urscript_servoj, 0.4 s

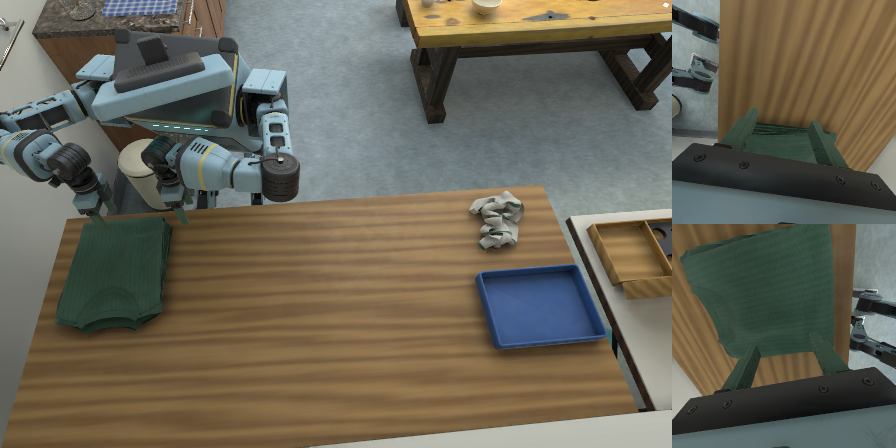R joints 130 44 -84 123 93 -92 -25, 447 -156 198, 20 6 -98, -95 -23 -21, 70. L joints 133 23 -85 122 95 -97 22, 396 61 198, 20 5 -98, 95 22 20, 70. Torso joints 374. Base. Camera 934 558 1172, -49 -5 -87, -12 99 1
servoj([2.2704, 0.7704, -1.4643, 2.1464, 1.6239, -1.6026, -0.4290]) # right
rq_move(94) # right
servoj([2.3260, 0.4081, -1.4885, 2.1307, 1.6665, -1.6878, 0.3788]) # left
rq_move(92) # left
set_torso([0.374])
set_base([0.000, 0.000, 0.0000])

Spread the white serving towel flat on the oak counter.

servoj([2.2700, 0.7701, -1.4648, 2.1450, 1.6235, -1.6024, -0.4302]) # right
servoj([2.3254, 0.4079, -1.4889, 2.1292, 1.6660, -1.6876, 0.3776]) # left
set_base([-0.005, 0.051, 0.0125])
